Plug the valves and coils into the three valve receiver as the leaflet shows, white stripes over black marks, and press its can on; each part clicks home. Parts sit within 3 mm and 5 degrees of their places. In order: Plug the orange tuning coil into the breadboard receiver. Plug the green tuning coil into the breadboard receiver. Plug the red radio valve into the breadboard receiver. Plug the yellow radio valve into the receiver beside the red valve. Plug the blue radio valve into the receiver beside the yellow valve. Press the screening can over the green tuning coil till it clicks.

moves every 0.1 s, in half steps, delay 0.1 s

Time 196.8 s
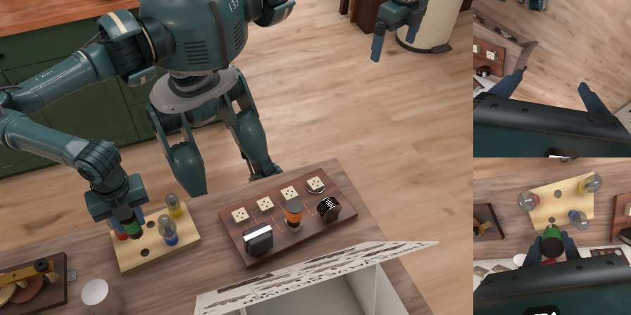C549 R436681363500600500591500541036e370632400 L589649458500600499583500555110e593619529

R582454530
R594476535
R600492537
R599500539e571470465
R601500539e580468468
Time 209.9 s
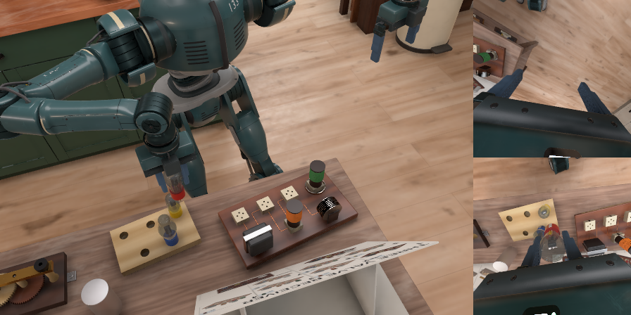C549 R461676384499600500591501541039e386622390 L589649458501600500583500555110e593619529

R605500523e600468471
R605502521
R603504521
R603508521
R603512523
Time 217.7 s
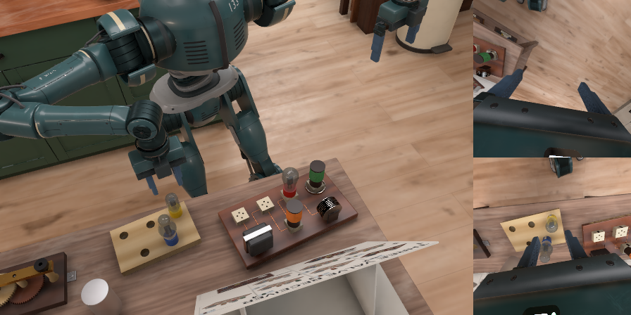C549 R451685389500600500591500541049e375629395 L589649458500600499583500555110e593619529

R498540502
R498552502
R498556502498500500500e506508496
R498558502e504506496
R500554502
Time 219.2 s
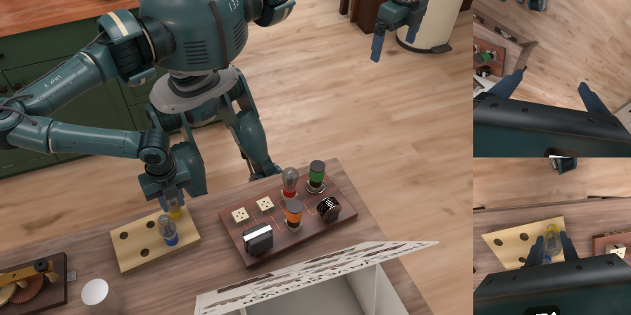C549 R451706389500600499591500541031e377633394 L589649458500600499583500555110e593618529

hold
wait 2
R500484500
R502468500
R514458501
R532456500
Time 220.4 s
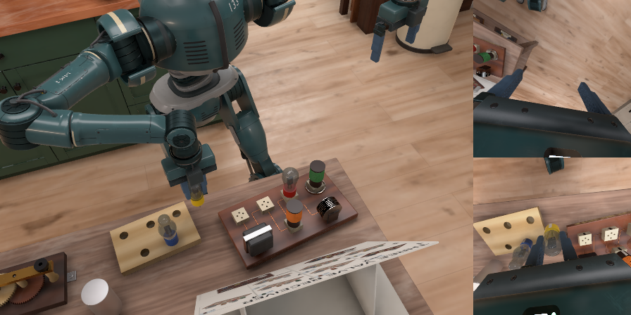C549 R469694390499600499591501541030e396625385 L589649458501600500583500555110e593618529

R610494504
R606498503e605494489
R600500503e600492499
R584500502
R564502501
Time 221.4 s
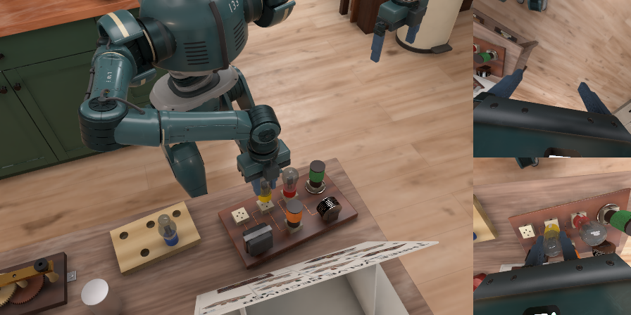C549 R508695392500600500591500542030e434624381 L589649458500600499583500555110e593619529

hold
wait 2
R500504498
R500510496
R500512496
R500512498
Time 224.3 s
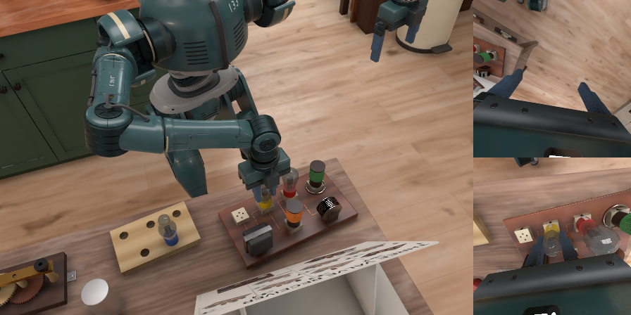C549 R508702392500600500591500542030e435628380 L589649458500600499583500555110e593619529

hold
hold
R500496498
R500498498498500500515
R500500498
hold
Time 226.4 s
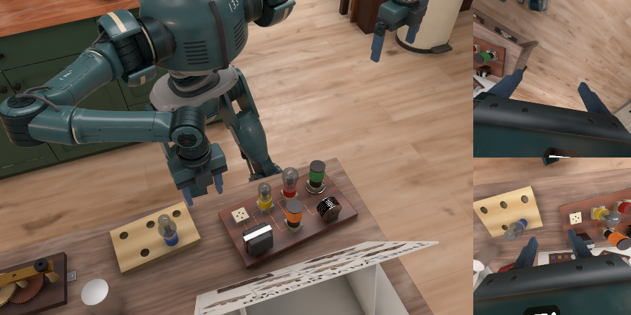C549 R469682377501600499591500541060e393623386 L589649458500600499583500555110e593619529

R412504468
R424508473
R439512480
R461516487
R480516493
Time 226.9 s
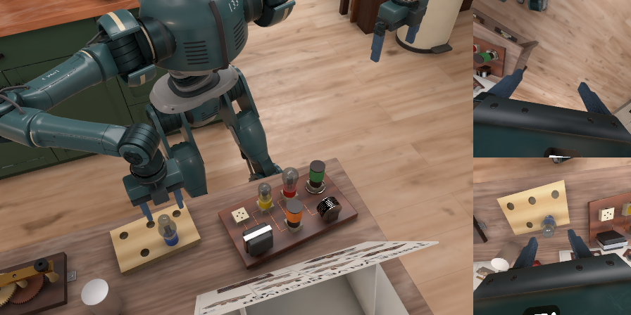C549 R451684371501600500591500541060e379627393 L589649458500600499583500555110e593619529

R492510495
hold
hold
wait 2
R502518500502500502500
R504538500
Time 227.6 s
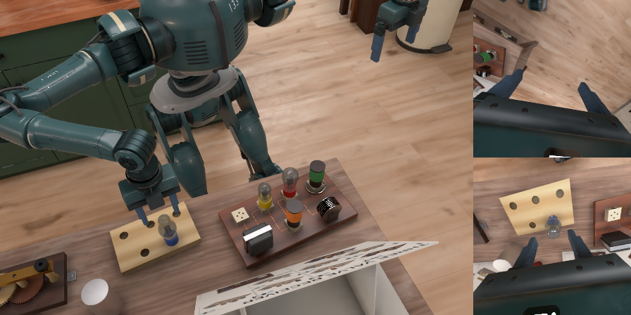C549 R450686370500600499591500541060e378629394 L589649458500600499583500555110e593619529

R504550500
R500554500
R500556500
R500554500
R500542500e504506496
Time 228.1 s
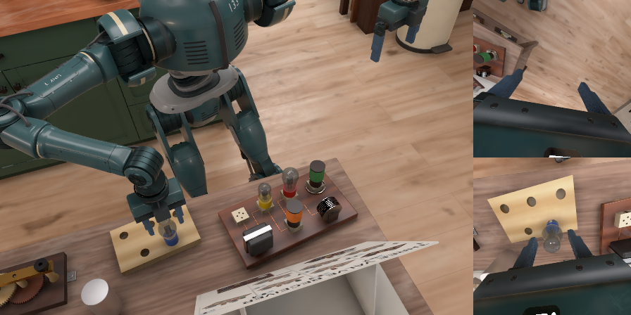C549 R450699370499600500591501541060e379632392 L589649458500600499583500555110e593619529

R500528500e502498498
R500514500
hold
hold
R500500502500500500460
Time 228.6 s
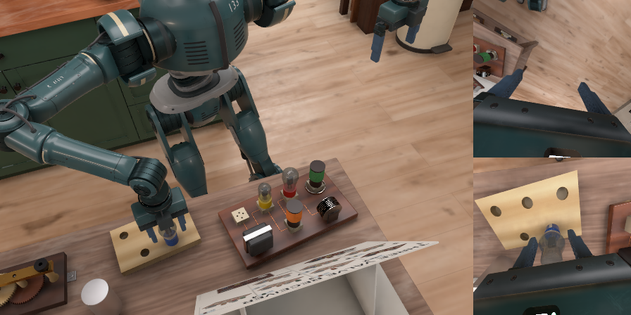C549 R450706370499600500591501541060e380632392 L589649458500600499583500555110e593619529

R500500502500500500460
R500500500500500500460
R500500500500500500460
R500500500500500500460
R500500500500500500490
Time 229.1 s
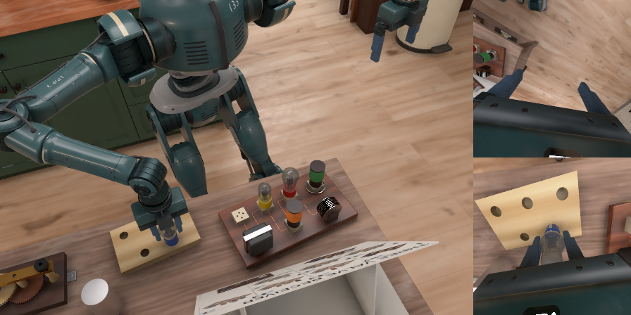C549 R450706370499600500591501541042e380632392 L589649458500600499583500555110e593619529

R500500500500500500490
R500500500500500500490
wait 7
R500484500
R502468500
R512458503
R528456508
R559460518
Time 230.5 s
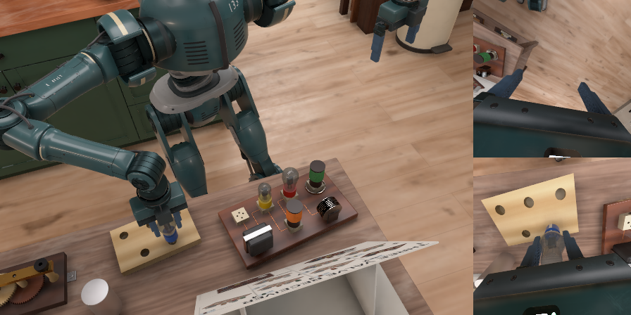C549 R451700370500600500591500541042e380631392 L589649458500600499583500555110e593619529

R584468526
R600480531
R604488533500498498500e593476466
R602492533
R594494531
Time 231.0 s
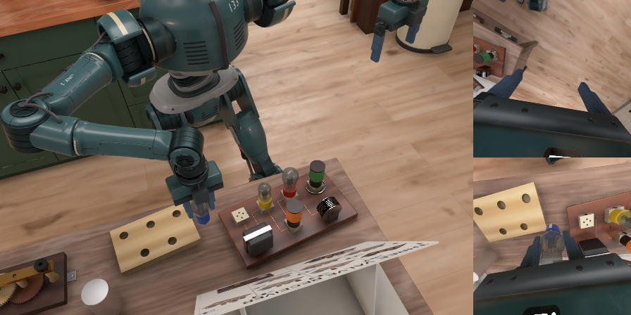C549 R473693378499600500591501542042e399625383 L589649458501600500583500555110e593619529

R580498528
R561502520
R533512510
R510518503
R500514500
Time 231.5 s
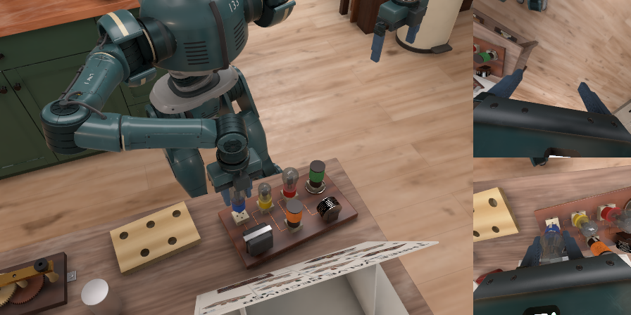C549 R492693384499600500591500542042e418625380 L589649458500600499583500555110e593619529

R498506500
hold
hold
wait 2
R500504500
R500510500
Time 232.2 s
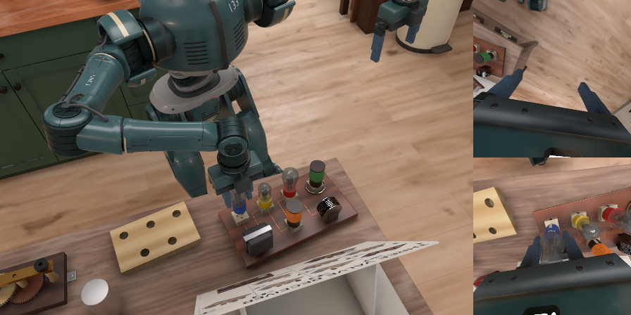C549 R492695384500600500591500542042e418625380 L589649458500600499583500555110e593619529

R498512500
R500510500
R500510500
R500512500
R500514500
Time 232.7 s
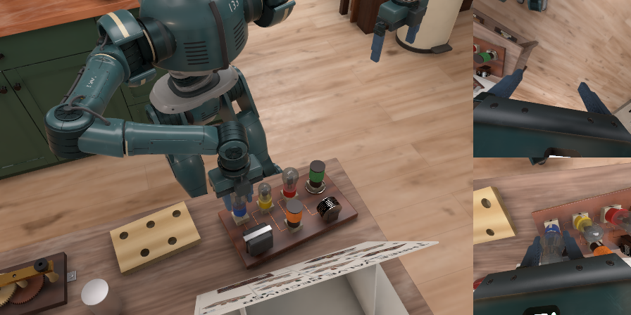C549 R492698384500600500591500542042e418626379 L589649458500600499583500555110e593619529

R500512500
R500510500
hold
hold
R500512500
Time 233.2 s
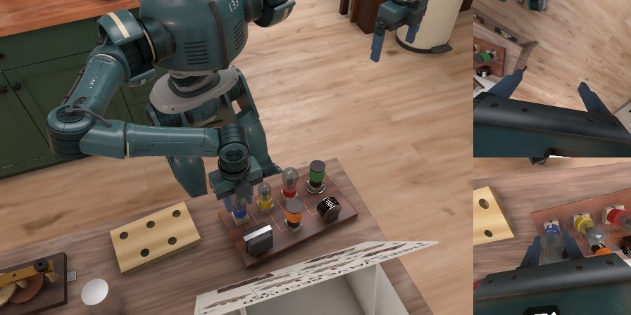C549 R492700384500600500591500542042e419627379 L589649458500600499583500555110e593619529

R500516500
R500520500
R500524500e504500500
R500526500e504504500 Le500496502
R500522500
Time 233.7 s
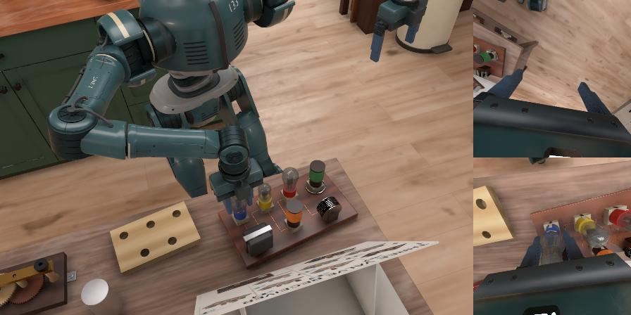C549 R492701384500600500591500542042e419627379 L589649458500600499583500555110e593619529

hold
hold
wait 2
R498512500
R498504500
R500500500
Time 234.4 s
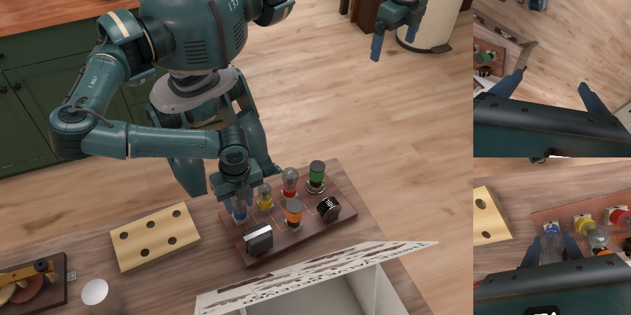C549 R492701384500600500591500542042e419628379 L589649458500600499583500555110e593618529

R500496500
R500494500
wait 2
R500496500
R500498500500500500514
R500500500
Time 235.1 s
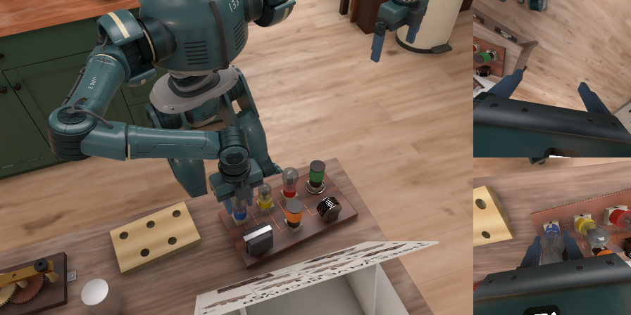C549 R492701384500600500591500542042e419628379 L589649458500600499583500555110e593618529

hold
hold
R498498500
R498482502
R500460500
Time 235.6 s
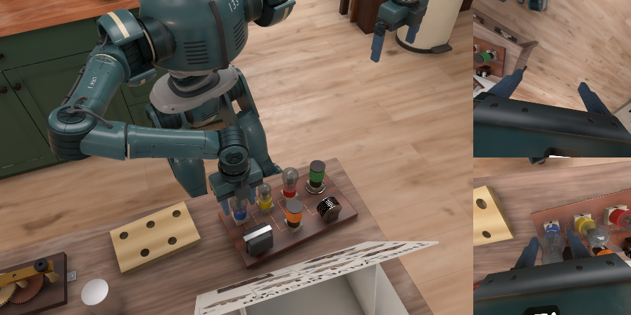C549 R492701384500600500591500542056e419628379 L589649458500600499583500555110e593618529

R502432500
R496414498500502500526
R477414484500508500500
R456430469500518500500e453470513
R433460453500528500500
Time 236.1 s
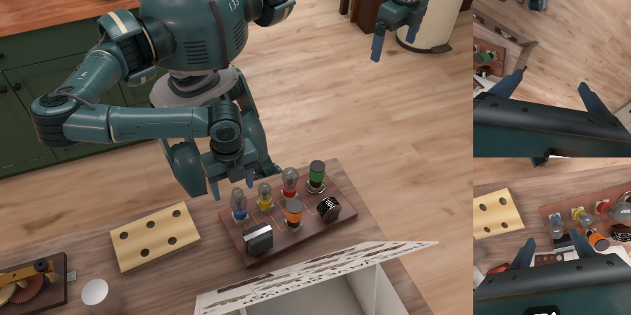C549 R489681382500600500593500538074e414621381 L589649458500600499583500555110e593618529

R420488442500534502500
R414500438502536502500
R412500438500536500500
R412500440500536500500
R412502440500536502500e446510522
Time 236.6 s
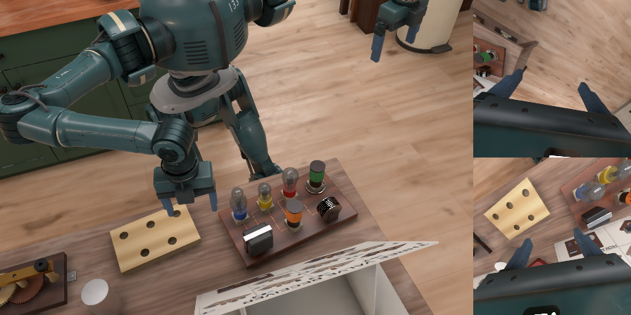C549 R466678366500600500600500506082e395622385 L589649458500600499583500555110e593618529

R414502440500536502500e452508523
R414500440498536500500e454514523
R414500440498536500500e460514521
R414500440500538502500e469512518
R414502440500538502500e477508514
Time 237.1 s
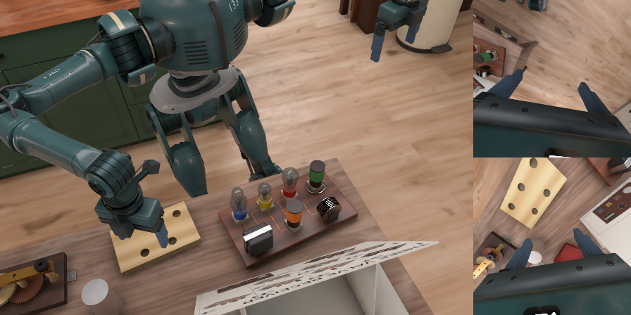C549 R441677347500600500595500468082e380626393 L589649458500600499583500555110e593618529

R414504440500536502500
R418510442500534500500
R424522446498532500500
R441538458498524502500
R462544473500514502500
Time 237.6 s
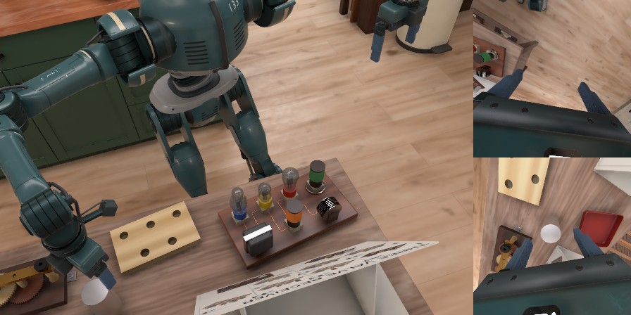C549 R421681333501600500582500442082e377628394 L589649458500600499583500555110e593618529

R481540487500506502500
R494528496
R500514500498500500500
hold
R500500500
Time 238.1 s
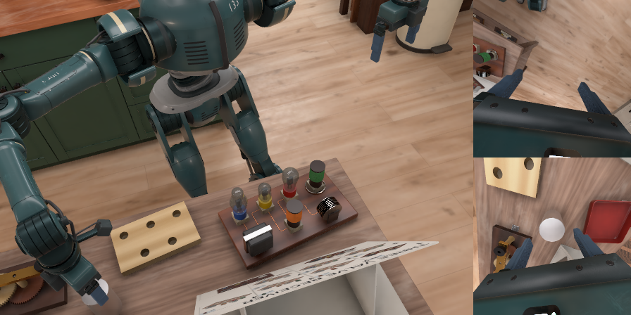C549 R417689330500600500579500439082e377630394 L589649458500600499583500555110e593618529

hold
hold
R502518500
R502536502
R500546502
R500550502
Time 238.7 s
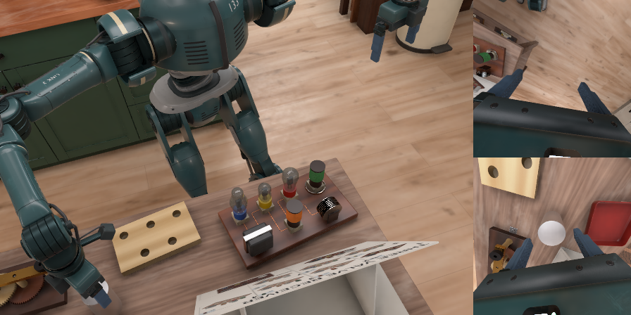C549 R418694330500600500579500439082e377631394 L589649458500600499583500555110e593618529

R500550500
R500548500
R500538500
R500526502
R500512500
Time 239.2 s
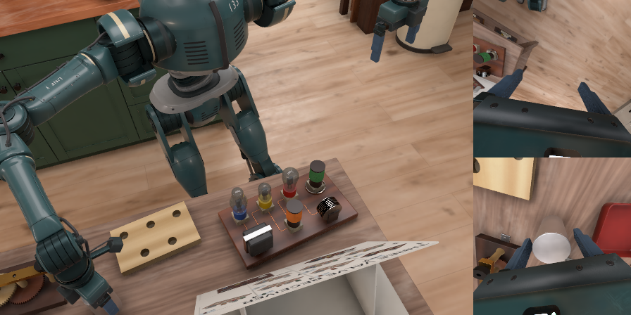C549 R418706330500600500579500439082e378634393 L589649458500600499583500555110e593618529

hold
R500500500
R500500500500500500460
R500500500500500500460
R500500500500500500460
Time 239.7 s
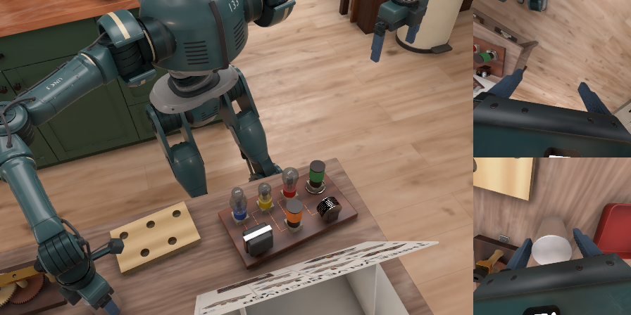C549 R417707330500600500579500439076e378635393 L589649458500600499583500555110e593618529

R500500500500500500460
R500500500500500500460
R500500500500500500490
R500500500500500500490
R500500500500500500490
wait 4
R500482500
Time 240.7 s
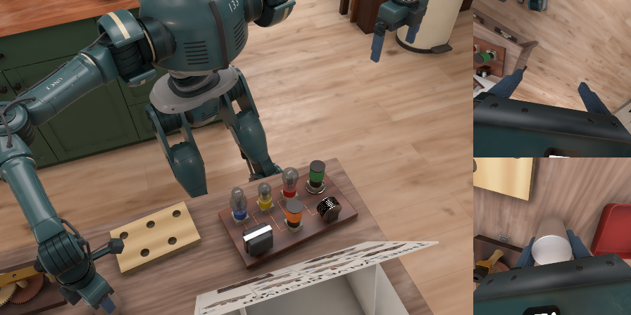C549 R418707330500600500579500439056e378635393 L589649458500600499583500555110e593618529

R500462500e496482506
R504440502
R512424505
R521412512500494500500
R533408518500488500500
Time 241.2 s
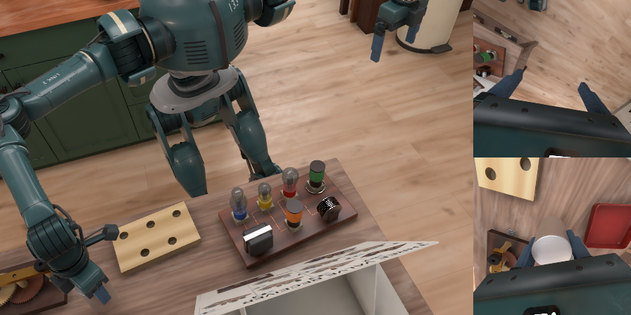C549 R419693331500600500579500439056e377631394 L589649458500600499583500555110e593618529

R548412527502482500500
R562422534502478500500
R573436541500478500500
R579450548500478500500
R585462550502478500500e529476486
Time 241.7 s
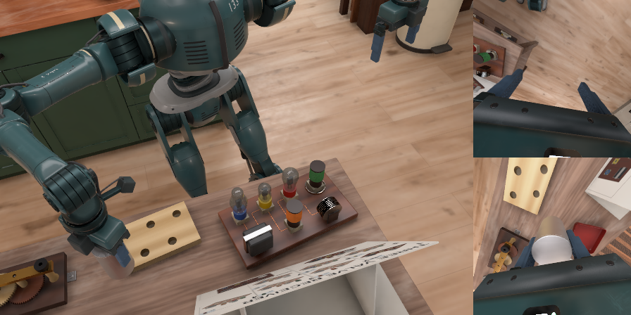C549 R435671341500600499589500455056e379626393 L589649458500600500583500555110e593618529

R589472550502478500500e535472484
R591484552500478500500e539476483
R591490552500478498500e541480483
R592496555500476498500
R594498555502476498500
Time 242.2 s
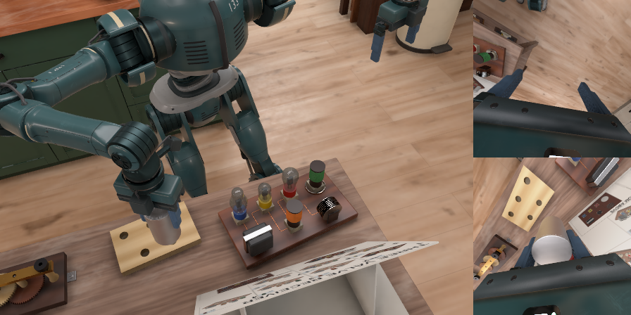C549 R461666357500600500597500477056e392618387 L589649458501600500583500555110e593618529

R592500555500478500500
R592500555500478500500
R592500555500478498500e573480487
R593498553500478498500e575478491
R593498553500478498500
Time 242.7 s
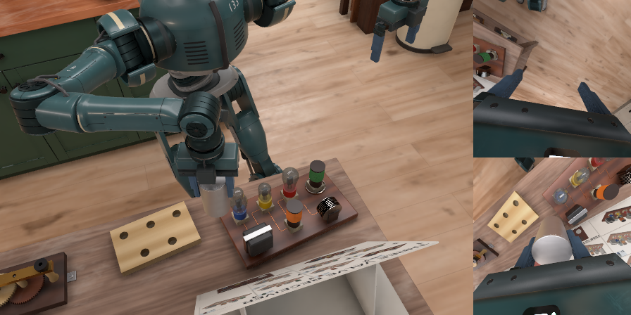C549 R484666371500600500600500496056e408615383 L589649458501600500583500555110e593618529

R592500555500478500500
R592500555500478500500
R592500555500478498500
R592502555502476498500e589496512
R590504554500476500500e591494520
